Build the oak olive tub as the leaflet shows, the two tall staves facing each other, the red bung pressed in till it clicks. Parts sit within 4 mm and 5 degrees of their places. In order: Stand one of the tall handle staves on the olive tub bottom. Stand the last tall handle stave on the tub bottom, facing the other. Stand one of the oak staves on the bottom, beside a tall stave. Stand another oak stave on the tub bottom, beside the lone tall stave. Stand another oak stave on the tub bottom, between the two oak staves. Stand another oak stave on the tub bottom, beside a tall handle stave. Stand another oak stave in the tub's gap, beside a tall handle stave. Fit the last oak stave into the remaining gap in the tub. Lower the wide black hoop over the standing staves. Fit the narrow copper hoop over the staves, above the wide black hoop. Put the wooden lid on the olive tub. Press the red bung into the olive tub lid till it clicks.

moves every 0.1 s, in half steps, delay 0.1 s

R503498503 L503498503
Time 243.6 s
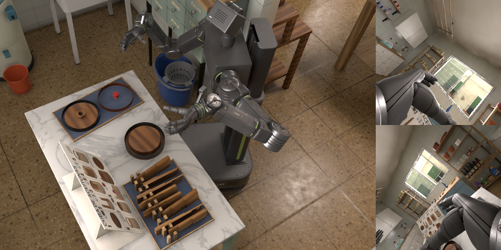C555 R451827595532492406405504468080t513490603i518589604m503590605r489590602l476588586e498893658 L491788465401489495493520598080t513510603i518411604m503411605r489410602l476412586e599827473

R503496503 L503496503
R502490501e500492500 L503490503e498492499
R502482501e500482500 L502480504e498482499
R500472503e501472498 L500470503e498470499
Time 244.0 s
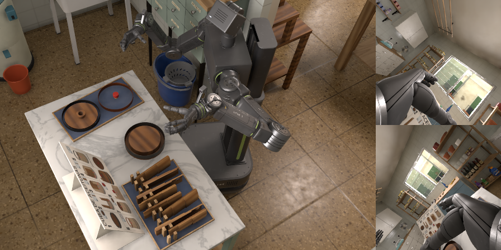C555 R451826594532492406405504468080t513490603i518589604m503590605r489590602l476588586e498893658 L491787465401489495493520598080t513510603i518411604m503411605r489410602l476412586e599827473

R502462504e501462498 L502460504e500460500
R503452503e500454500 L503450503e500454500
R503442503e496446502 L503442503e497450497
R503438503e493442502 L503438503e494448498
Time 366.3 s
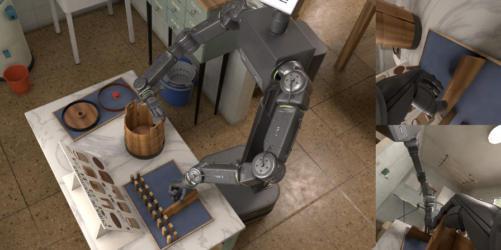C555 R489860514548556433512420441000t496559590i515526598m506542605r492536548l482535544e513818595 L505888432480578440557460429020t512477604i520444605m505444606r492466555l482467550e581798421

R504496502
R502490503t522519485m496476483l500500499
R501486502i498495497
R501484502
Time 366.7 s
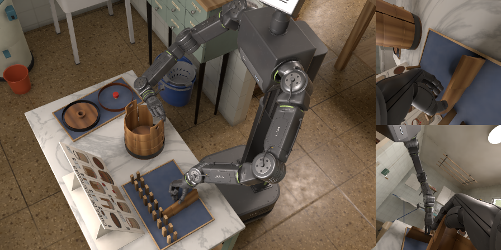C555 R489860514548556433512420441000t496559590i514524596m506542604r492536547l482535543e513818595 L505888432480578440557460429020t512477604i520444605m505444606r492466555l482467550e581798421

R503486501
Rt522516489i497492494m496479485
Rt521513493i497494495m497481487
Rt520510496i498496497m497483489l500500501
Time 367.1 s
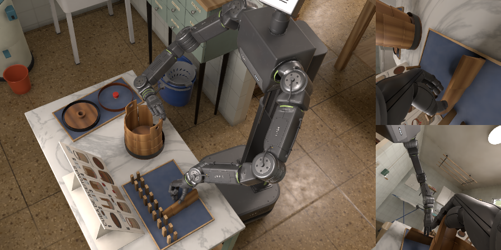C555 R489858514548556433512420441000t496559590i515526598m506541604r492536547l482535543e513817597 L505888432480578440557460429020t512477604i520444605m505444606r492466555l482467550e581798421

R501498502t519506500i500499499m497485491r500500501
Rt519502503i501502501m498488493
R501498502499500498500t517478514i505515507m499501501r500499504l501499503 L501500502
R501500502498498497500t519504501i500500501m498487492 L503504501499502498500
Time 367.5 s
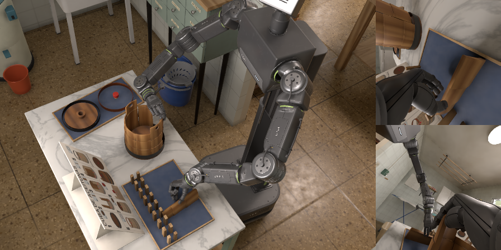C555 R489858514548556433512420441000t496558591i515527598m506541605r492536548l482535544e513817597 L505888432480578440557460429020t512477604i520444605m505444606r492466555l482467550e581798421

R501500502497498495500t519510497i498496498m498486492r500499502 L503508501
R501504502495498493500t517497505i500501500m499492496 L503510498
R503504501495498493500t516484510i503509504m500499500r500500501l500499501e491496480 L505510497
R503506501495498493500m499499499r500500503l500499502e479484480 L505510497
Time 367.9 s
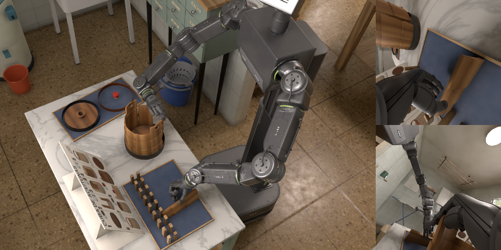C555 R489857514550554432511418443000t496553595i517532601m506543606r492534551l482534546e513818595 L505890431480577440557459428020t512477604i520444605m505444606r492466555l482467550e580799422

R502506503497498495500t516492506i501503501m498494496e477480484 L505510497
R501506502497500495500t518521488i493483490m496477485r499500500l500501500e485486489 L505510497
Rt519523487i493481490r500500498l500500498e495496489 L505510497
R501498502500500500500t519523487m496476485 L501498502
